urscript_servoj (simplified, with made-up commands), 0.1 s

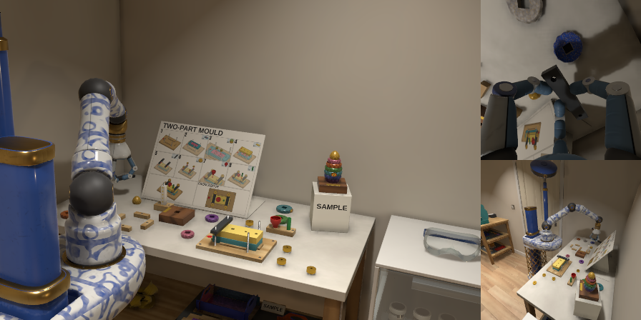R joints -35 47 -10 71 8 62 10, 560 281 68, 0 0 -100, 97 25 0, 27, tips 0 -22 131, 20 12 132, -18 8 131. Torso joints 534. Base. Camera -926 -797 708, 89 36 -29, 39 -92 4
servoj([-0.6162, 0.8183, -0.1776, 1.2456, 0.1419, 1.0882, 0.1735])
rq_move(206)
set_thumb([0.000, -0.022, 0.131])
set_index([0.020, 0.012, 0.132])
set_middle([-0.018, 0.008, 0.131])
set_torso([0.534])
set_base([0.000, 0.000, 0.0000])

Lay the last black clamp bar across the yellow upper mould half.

servoj([-0.6787, 0.6356, -0.2059, 1.5901, 0.1447, 0.9392, 0.1712])
rq_move(233)
set_thumb([0.000, -0.020, 0.130])
set_index([0.014, 0.008, 0.129])
set_middle([-0.015, 0.008, 0.129])
set_base([0.000, 0.000, 0.0002])
